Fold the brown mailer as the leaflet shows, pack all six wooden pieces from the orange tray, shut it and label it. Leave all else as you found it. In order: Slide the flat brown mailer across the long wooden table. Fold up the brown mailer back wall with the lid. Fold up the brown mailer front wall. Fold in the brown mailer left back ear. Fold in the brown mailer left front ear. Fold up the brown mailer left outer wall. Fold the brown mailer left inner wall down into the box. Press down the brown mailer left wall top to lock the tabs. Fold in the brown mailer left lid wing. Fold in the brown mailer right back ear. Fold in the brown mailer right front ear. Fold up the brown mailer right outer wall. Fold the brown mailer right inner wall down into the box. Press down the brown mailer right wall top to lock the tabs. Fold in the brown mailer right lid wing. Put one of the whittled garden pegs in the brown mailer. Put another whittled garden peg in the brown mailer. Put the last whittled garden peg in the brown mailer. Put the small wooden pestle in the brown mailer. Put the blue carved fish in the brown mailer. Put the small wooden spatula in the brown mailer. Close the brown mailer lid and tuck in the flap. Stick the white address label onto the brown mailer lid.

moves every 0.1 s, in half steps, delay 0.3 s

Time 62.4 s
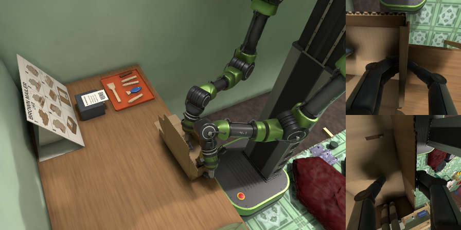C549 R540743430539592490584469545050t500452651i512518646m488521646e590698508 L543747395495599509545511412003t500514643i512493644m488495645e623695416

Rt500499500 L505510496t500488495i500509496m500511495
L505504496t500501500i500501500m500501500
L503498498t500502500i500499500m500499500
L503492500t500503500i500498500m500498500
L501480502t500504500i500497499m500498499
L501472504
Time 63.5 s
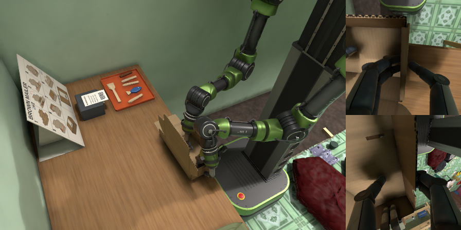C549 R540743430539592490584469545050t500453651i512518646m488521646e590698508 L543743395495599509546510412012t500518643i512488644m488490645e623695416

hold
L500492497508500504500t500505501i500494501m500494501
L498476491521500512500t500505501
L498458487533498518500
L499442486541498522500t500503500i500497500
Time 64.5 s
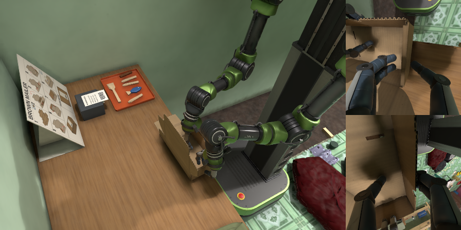C549 R540743430539592490584469545050t500453651i512518646m488521646e590698508 L542734394483593532543536417030t500525645i512477646m488477647e625695412

L496478511545500524500
L496482511542500524500
L496492511539500523500
L496504508530500517500
L498516504
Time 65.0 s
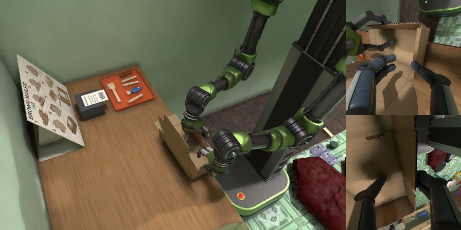C549 R540743430539592490584469545050t500453651i512518646m488521646e590698508 L541727396470575558535566433031t500525645i512477646m488477647e628696409

L500522503508500504500
L501524502
L501522502
L501522502
L501522502t500505501
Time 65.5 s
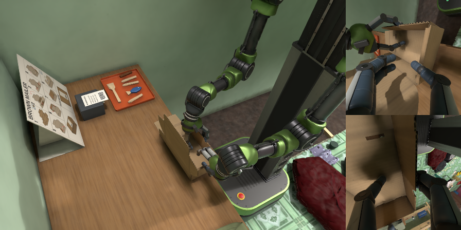C549 R540743430539592490584469544050t500453651i512518646m488521646e590698508 L540728397463562570529579445030t500524645i512477646m488477647e630696409

Lt500508502
Lt500512504
Lt500515505
L499510506t500517505
Lt500519505
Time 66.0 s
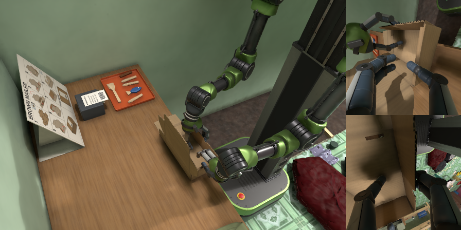C549 R540743430538592490584469544050t500452651i512518646m488521646e590698508 L540731397463562570528579445021t500515642i512477646m488477647e630696409

Lt500521505
Lt500523505
Lt500524505
Lt500525505
Lt500526504
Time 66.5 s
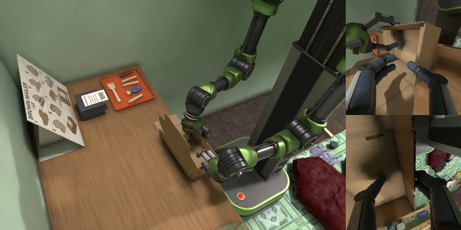C549 R540743430538592490584469544049t500452651i512517646m488520646e590698508 L540731397463562570528579445023t500517643i512477646m488477647e630696409

Lt500527504
R502514503 Lt500528503
R502518503 Lt500529503
R500500500500500500500 L499502498500500500500t500530503
R500500500 L499502498t500530503
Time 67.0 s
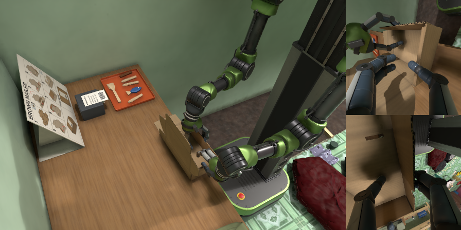C549 R540743430539592490584469545049t500452651i512517646m488520646e590698508 L540730397463562569528579445025t500519644i512477646m488477647e630696409

Lt500530503
hold
hold
R500504500
R501514502503500498500
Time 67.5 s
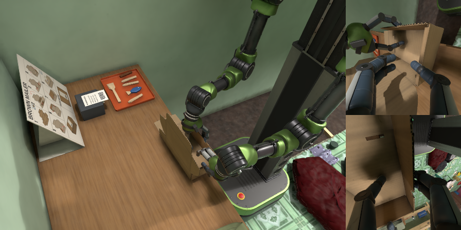C549 R540743430538592490584470545049t500452651i512517646m488519646e590698508 L540729398463562570528579445031t500525646i512477646m488477647e630696409

R503524500 Lt500525501
R504524502505500496500
hold
Lt500524501
Lt500523501
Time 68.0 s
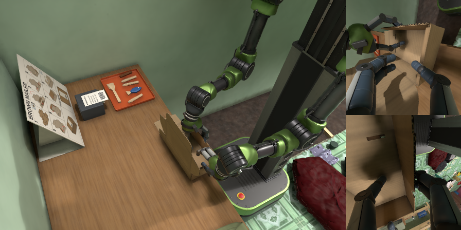C549 R540743430537592490584471545048t500454651i512518646m488520646e590698508 L540728398463562570528579445033t500526646i512477646m488477647e630696409

hold
hold
R505524504 L506496491499496498500t500497501i500508500m500509500
R505526504 L513480480500492500500t500497499i500502500m500503499
R505528504 L525472457502490499500t500484495i500510497m500511497
R508526504 L536470431504492502500t500471487i500518493m500518492
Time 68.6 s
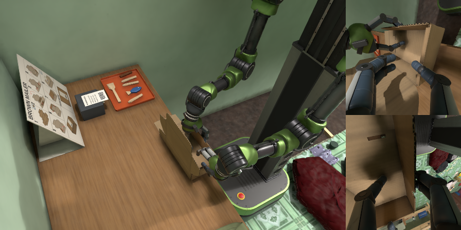C549 R540743430537592489585472545047t500455651i512518646m488520646e590698508 L540728398463562569528579445031t500526646i512478646m488478647e630696409

L547484406504496502500t500467483i500524490m500524490
L550496386505498504500t500503504i500499503m500499503
L533506376505500504500t500513508i500492505m500492505
L504508378505500504500t500512507i500493504m500493504
L458506392t500506503i500497502m500496502
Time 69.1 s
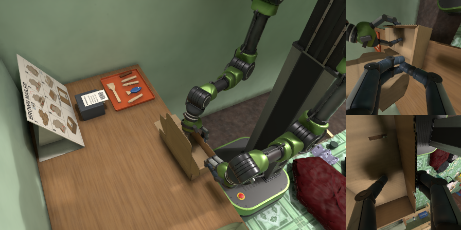C549 R539744430536593489585472545047t500456651i512519646m488521646e590698508 L547724383459560569530580448000t500501637i512494642m488495642e631696405

L419502413
L392500448
L387498484
L414496531
L454494569
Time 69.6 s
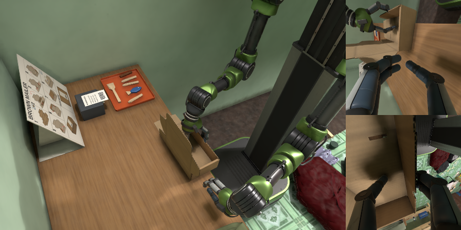C549 R539744430536593489585472544046t500456651i512519646m488521646e590698508 L539725363458557571528582451010t500514645i512487647m488487647e619689391

L505492584
L544492580
L565492574
L566492576
L546492583i500499500
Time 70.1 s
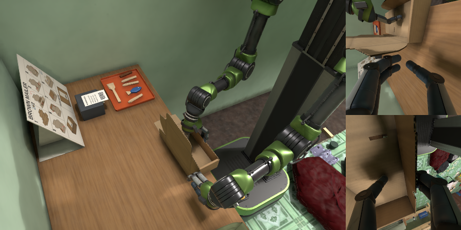C549 R539744430536593489585472545047t500457651i512519646m488522646e590698508 L531724373458558570529581450010t500514645i512487647m488487647e617689395

L523494588
L495496581i500496501
L474500569i500494502
L465502551
L460504537i500499500m500493503
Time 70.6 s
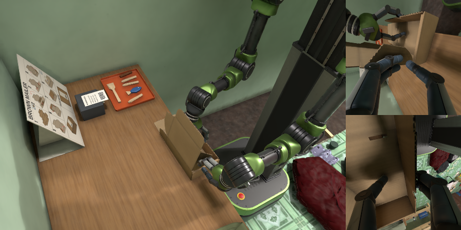C549 R539744430536593489585472545046t500457651i512519646m488522646e590698508 L539723389458558570529581450007t500514645i512489646m488490645e628695405

L461504521i500501500m500492503
L462504513m500493503
L464502505m500494502
L466500498m500495501
Lm500496501
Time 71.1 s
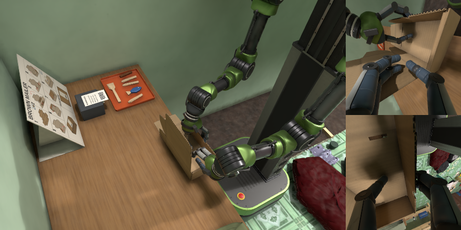C549 R539744430536593489585472545046t500457651i512519646m488521646e590698508 L533723396458558570529582450010t500514645i512486647m488488646e625694406

L498500497
L532500503
L566500509
L592500507m500499500
L596500502m500501500
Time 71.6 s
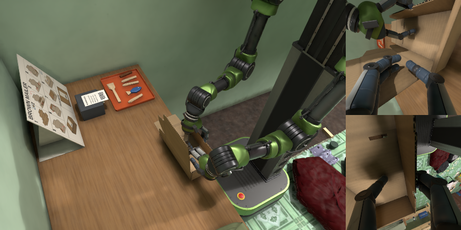C549 R539744430536593489585472545046t500457651i512519646m488521646e590698508 L530723396458558570529582450011t500514645i512487647m488484648e623694405

L572500497
L539502499m500503499
hold
hold
L500500500
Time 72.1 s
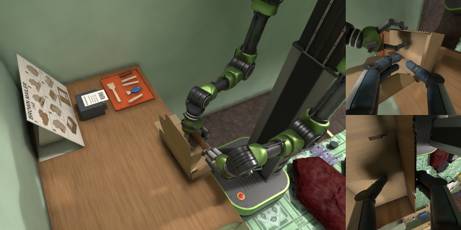C549 R539744430536593489585472545046t500456651i512518646m488521646e590698508 L546723396458558570529582450011t500514645i512487647m488485648e635697410

hold
hold
R509512506t500485497i500501501m500501501
R509500506t500489494i500501500
R508484507t500491495
R500464507t500498497m500501500
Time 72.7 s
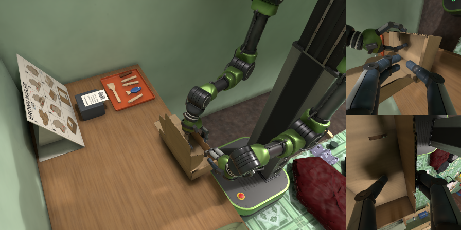C549 R539744430536593489585472545046t500456651i512519646m488521646e590698508 L546723396458558570529582450010t500514645i512487647m488486647e635697410

R493438515t500508499
R486420525500502497500t500510499
R474418542501512492500t500511500
R458424554501524484500t500512500 L502502506
R446448562502540476500t500512500 L503512528498494497500
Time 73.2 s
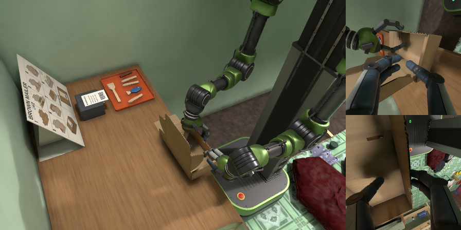C549 R540738431539592492584468544051t500453646i512519646m488523647e589698507 L546723396458558570529582450010t500514645i512487647m488486647e635697410

R437472566503552470500t500512500 L502522553497488492500
R435492567504558465500t500512500 L492522570492476489500
R434500569503560463500t500512500 L481516571488466487500
R434504566503562463500t500513500 L469510565485460486500
R434506566504562465500t500506498i500495499m500494499 L462510560484458485500
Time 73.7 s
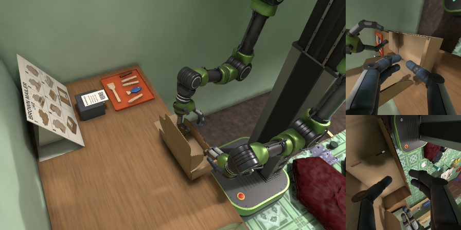C549 R531726442548586482587456524034t500470646i512519646m488523647e584697507 L546725401457559568533580450010t500514645i512487647m488486647e638698413

R434510559504562465500t500516493i500483495m500483495 L458516558484458485500
R434518551504562465500t500504500i500496500m500495500 L460524554483460483500
R430530539503562463500t500501502i500499501m500498501 L466544542484472485500
R427542529504562465500t500496502i500502501m500502501 L475562526487484485500
R425550516504562465500t500511495i500490497m500490497 L481576511489494486500
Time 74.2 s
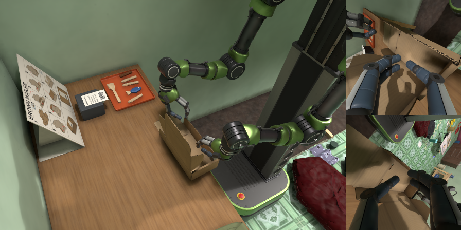C549 R517727455556572460575435488007t500488642i512511644m488514644e575696508 L539729413448571548554571454010t500514645i512487647m488486647e639698417

R422556508505562466500t500499501i500501501m500498501 L488580504491498487500
R414558494506558471500t500504499i500498500m500498500 L491566502
R404556481509552478500t500494503i500505502m500503502 L497548500496500495500
R394544461514536492500m500502501 L500534500
R398532449520520503500t500496502i500503501 L503526500
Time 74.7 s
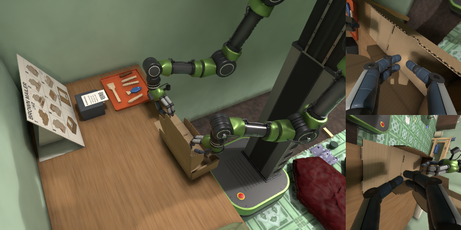C549 R502736459551559437544420460002t500491643i512509645m488510645e564692508 L534742417451580535565560454010t500514645i512487647m488486647e634697417

R424516454518508507500
Lt500502501
Lt500504502
Lt500506503
Lt500507503
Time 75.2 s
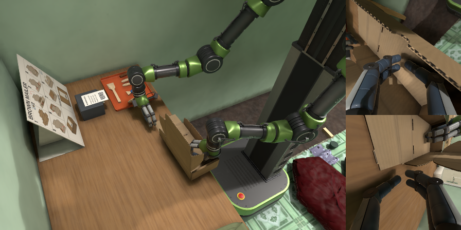C549 R482744452541563434530422445009t500486646i512512646m488513647e547682502 L534748417452581535566559453006t500510644i512487647m488486647e634697417

R501498502500500503500 Lt500508504
L501506502t500509504
Lt500510504
Lt500511504
R502500499 L501510502
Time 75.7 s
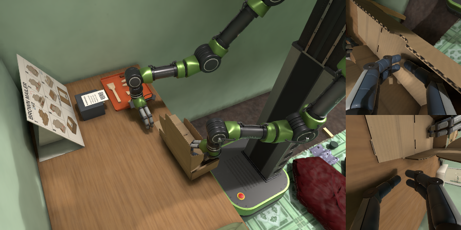C549 R481744451540564434531423444009t500486646i512512646m488513647e547682502 L534748417452581534566559453006t500510644i512487647m488486647e634697417

L501512502t500512504
L501516502t500513504
Lt500514504
L501516502t500515505
L501516502t500517505
Lt500518506
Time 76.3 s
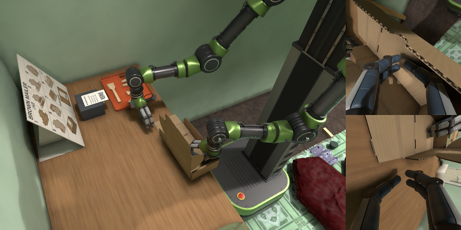C549 R482744451539564434532423444009t500486646i512512646m488513647e547682502 L534748417452581535566559453005t500509644i512487647m488486647e634697417

Lt500519506
Lt500520506
Lt500522506
Lt500523506
Lt500524506
R502500496
R509506471495500496500 L501518502t500525507
R521512447488500494500 Lt500526507
R541514448487500492500
R559512466488500494500 Lt500527507
R578506495 Lt500528507
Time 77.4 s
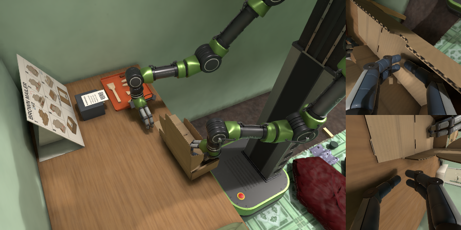C549 R482744449540563433531422445009t500486646i512512646m488513647e547682501 L533748417452581535566559453006t500510644i512487647m488486647e634697417

R588502512 L503518500
R593500508 L503516500t500529506
R594500496 Lt500530506
R583500478 L503518500
R568498465i500501501 Lt500530506
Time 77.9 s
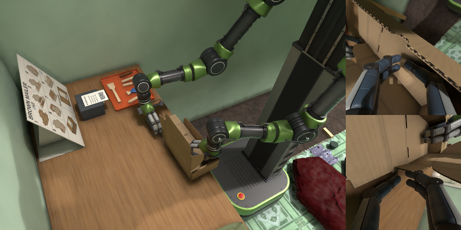C549 R495746445541558430529418450009t500486646i512512646m488513647e560690504 L533747417452581535566559453007t500511645i512487647m488486647e634697417

R551498455 Lt500530506
R538498450i500502501 Lt500531506
R527500453i500501500 L504518499
R522500466
R522500509m500503501 Lt500531505
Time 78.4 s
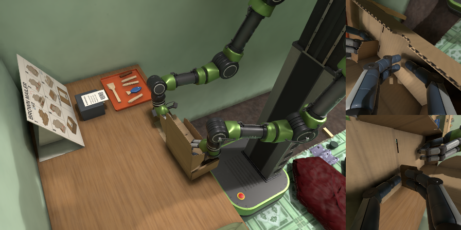C549 R510746439542558430529418450009t500486646i512513647m488511646e570694504 L533747418452580535565559453009t500512645i512487647m488486647e634697417

R520500555
R503500595m500503501 L504518499t500531505
R482496613
R461494623m500501500 Lt500531505
R461492626500498500500m500499500
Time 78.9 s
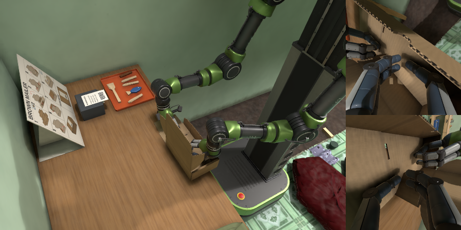C549 R514746439542557430529418450010t500486646i512513647m488513647e575695507 L533747418452580535565560453009t500513645i512487647m488486647e634697417

R495496621
R540502612
R584506594
R606504573
R606502529 L506518498
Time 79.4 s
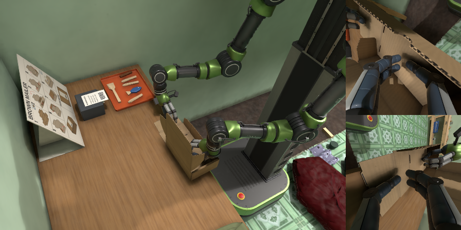C549 R510745464542557429529418451010t500486646i512513647m488513647e578696513 L533747418452580535565559453010t500514646i512487647m488486647e634697417

R588502485
R545502450
R500500433 Lt500531504
R462500429
R445500426
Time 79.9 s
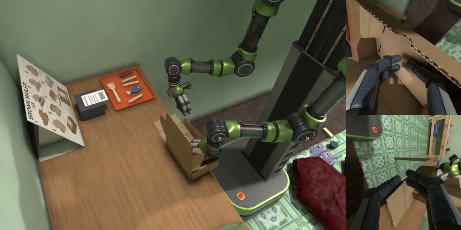C549 R529745473542558430529418450010t500486646i512513647m488513647e596699517 L533747418452580535565560453010t500514646i512487647m488486647e634697417

R448500419 Lt500530504
R459498414
R481498414
R502500422m500501500
R520500433 Lt500529505
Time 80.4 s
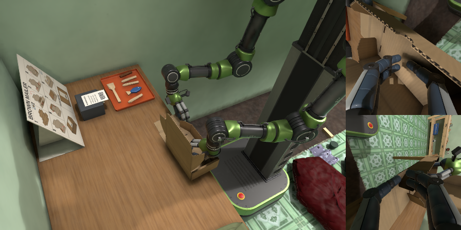C549 R522746459543557430529418451010t500486646i512513647m488513647e585698513 L533746418452580535565560453011t500515646i512487647m488486647e634697417

R530500443
R538498454i500501500 Lt500528505
R543500464
R535500477i500502501
hold
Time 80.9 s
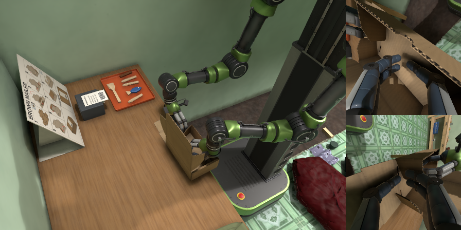C549 R523745444542557430529418450009t500486646i512512646m488513647e583697510 L533746418452580535565560453011t500515646i512487647m488486647e634697417

Ri500502501
Ri500502501 Lt500528505
hold
hold
hold
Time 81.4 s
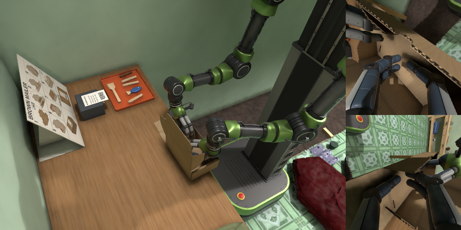C549 R528745441542557430529418451010t500486646i512513647m488513647e586698511 L533747418452580535565560453011t500515646i512487647m488486647e634697417

R500500497 Lt500527505
R502500496
hold
R502500496
Ri500501500
hold
Lt500527505
hold
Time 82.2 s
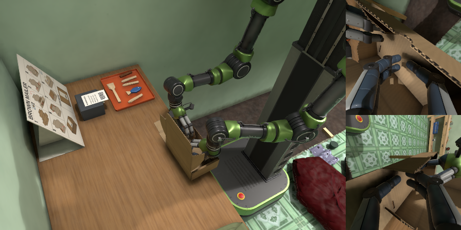C549 R528745440542557430529418451010t500486646i512513647m488513647e586698510 L533747418452580535565560453011t500515645i512487647m488486647e634697417

R494498502t500492500i500510500m500508500
R484492509497500500500t500483500i500521499m500516500
R475486516496500498500t500476500i500531498m500523500
R469484523495500496500t500469499i500538496m500527500 Lt500526505
R471486529492502496500t500463498i500539494m500525499
R472490533491502494500t500462497i500518499m500517499
R477492539490502493500t500463496i500500502
R480496544487504492500t500464495i500490504
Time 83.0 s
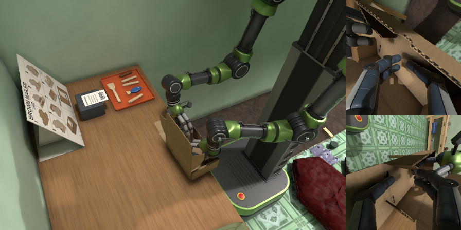C549 R524743442543555428528416453058t500468645i512548645m488539647e583697510 L533747418452580535565560453010t500514645i512487647m488486647e634697417

R486498548486506491500t500465494 L506520498
R492500550483508490500t500466493
R498500551483510490500t500467493
R502502550482512489500t500468493
R508504548483512487500
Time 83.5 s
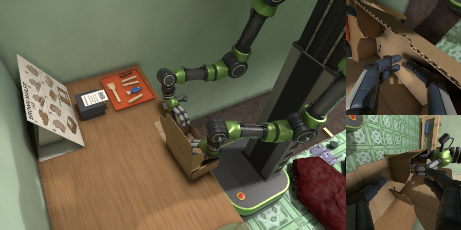C549 R520739450543546422524411461083t500452645i512553646m488551646e582697512 L533747418451580535565560453010t500514645i512487647m488486647e634697417

R513504548483514487500
R518506544483514487500t500473493
R522508541483516487500t500475494
R527510537483516487500 Lt500528506
R531514532483516487500t500478494 Lt500528505
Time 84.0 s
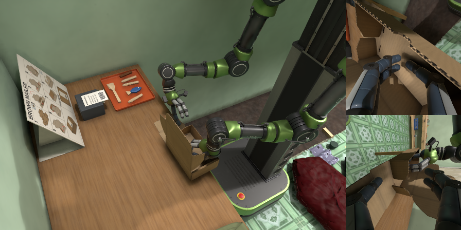C549 R520736458539532414516405472090t500444645i512552647m488551646e587698515 L533747418452580535565560453010t500513645i512487647m488486647e634697417

R533518525483516487500t500479494
R534524519483516487500t500480495 Lt500528505
R530526510484516489500t500492498
R523524501488514494500t500516504
R517528493490512497500t500522505
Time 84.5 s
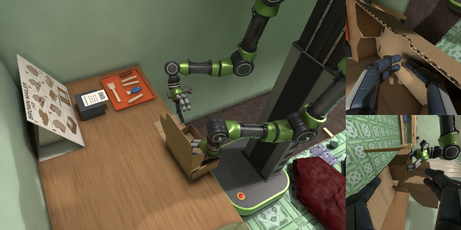C549 R525737465531519407507402482105t500429642i512552647m488551646e595699517 L533747418452580535565560453010t500514645i512487647m488486647e634697417

R513532488493510498500t500518503
R503528483494510499500
R487516480497510500500 Lt500529505
R476504478499512498500
R469494478500512500500
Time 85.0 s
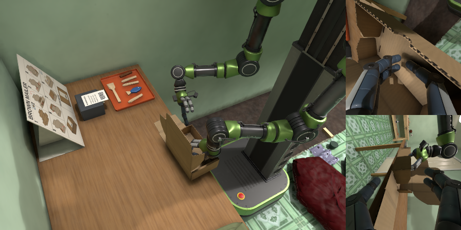C549 R529742465523510403503400490089t500445645i512552647m488551646e600699517 L533747418452580535565560453010t500514646i512487647m488486647e634697417

R474486482502510499500
R483474490
R491464494500504500500
R498460497
R500458493498498501500
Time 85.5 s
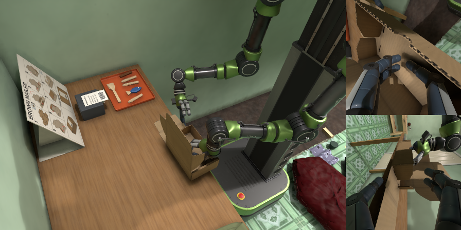C549 R524743461516509402501400491087t500447645i512552647m488551646e599699517 L533747418452580535565560453010t500514646i512487647m488486647e634697417

R498458487498494501500
R489458476494490499500t500504501
R475460463488486497500t500506501
R464468452482482496500t500506501
R456478443481478494500t500506501 Lt500530505
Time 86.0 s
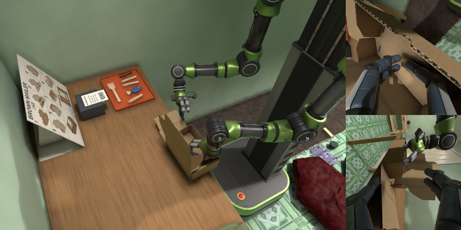C549 R523735459517509402502400491091t500443645i512552647m488551646e599699517 L533747418452580535565560453010t500514646i512487647m488486647e634697417

R452490438481472494500t500506501
R452498436485464493500
R460502445489466496500 Lt500530504
R475502463494476499500
Rt500501500
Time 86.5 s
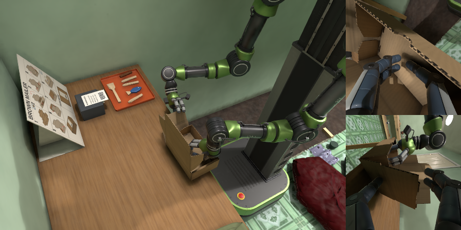C549 R516729450531497405499400503086t500448646i512552647m488551646e579697514 L533747418452580535565559453010t500514646i512487647m488486647e634697417

R500500493 L506518498
Rt500499499
Lt500529505
R503502498500500500500t500504500i500496500m500495501
R508510501503492500500t500512500i500488500m500487500
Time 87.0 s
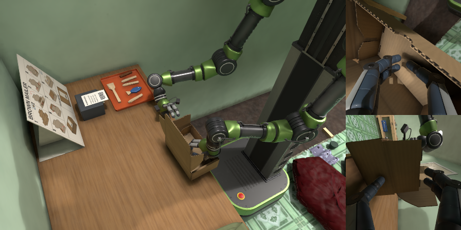C549 R512730445544493410497400506085t500450646i512552647m488551646e569694511 L533747418452580535565559453011t500515645i512487647m488486647e634697417

R512520506504482502500t500513500i500488500
R515522504509482506500t500512500i500488500m500488500
R512520496516488508500t500510500i500488500 Lt500528505
R513516491527496517500t500505500i500500499m500502500
R514510482538500524500t500501500i500501500m500499500
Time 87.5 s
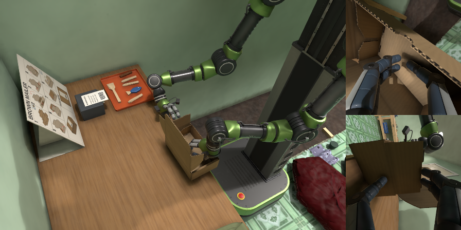C549 R513731445548495413498400504065t500460645i512543647m488540646e567693511 L533747418452580535565560453011t500515645i512487647m488486647e634697417

R515504479547500530500t500514497i500494499m500487498
R515504477554500532500t500527492i500480497m500475496 Lt500527506
R513506478558500534500t500534486i500472494m500470492
R513508478559500536500t500490503i500497501m500502502 Lt500527505
R513510478559500536500t500476507m500511503
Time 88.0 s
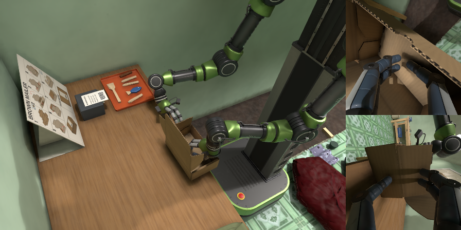C549 R515735443550521416511402482045t500473644i512537646m488532646e573695509 L533747418452580535565560453011t500515645i512487647m488486647e634697417

R513514478559500536500t500468509i500511503m500516505 Lt500526505
R513514480558500534500t500487502m500513503
R508512484555500534500t500499500m500505501
R509510486555500534500m500499500
R508508484554500532500t500503500m500496499
